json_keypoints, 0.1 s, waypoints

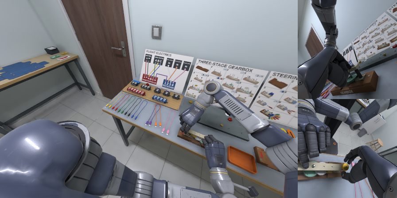R 441 -40 81, 0 0 -100, -88 47 0, 30, tips 15 24 124, 24 69 125, 7 69 125, -10 40 66, -21 39 60. L 432 -150 71, 80 26 -54, -51 -18 -84, 0, tips 21 -44 80, 17 -48 124, 6 -43 74, -10 -40 66, -22 -38 60. Base. Camera 106 34 573, 64 31 -70, 43 -90 0
{"right": {"points": [440.9, -40.2, 201.3, 463.1, -51.6, 81.4, 419.1, -28.4, 81.3], "thumb": [14.7, 24.5, 124.2], "index": [23.7, 69.0, 125.1], "middle": [6.7, 69.4, 124.8], "ring": [-10.0, 39.8, 65.9], "little": [-21.3, 39.0, 59.5]}, "left": {"points": [335.4, -181.7, 134.9, 426.6, -151.7, 62.2, 436.7, -148.1, 79.1], "thumb": [20.8, -43.7, 80.3], "index": [17.1, -47.6, 124.4], "middle": [6.3, -43.1, 74.2], "ring": [-9.9, -40.4, 66.2], "little": [-22.3, -38.3, 60.1]}, "base": [0.0, 0.0, 0.000]}

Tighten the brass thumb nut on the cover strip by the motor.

{"right": {"points": [441.4, -40.0, 201.1, 463.7, -51.7, 81.1, 419.8, -28.3, 81.0], "thumb": [13.8, 23.5, 124.4], "index": [23.6, 69.0, 125.1], "middle": [6.6, 69.0, 124.8], "ring": [-10.4, 40.2, 65.6], "little": [-21.7, 39.8, 58.7]}, "left": {"points": [337.0, -179.3, 128.9, 427.3, -149.1, 55.2, 437.6, -145.5, 72.0], "thumb": [21.4, -44.4, 80.9], "index": [20.3, -34.5, 118.2], "middle": [6.1, -42.8, 74.8], "ring": [-9.9, -40.6, 66.1], "little": [-22.4, -38.6, 60.6]}, "base": [0.0, -0.1, -0.001]}
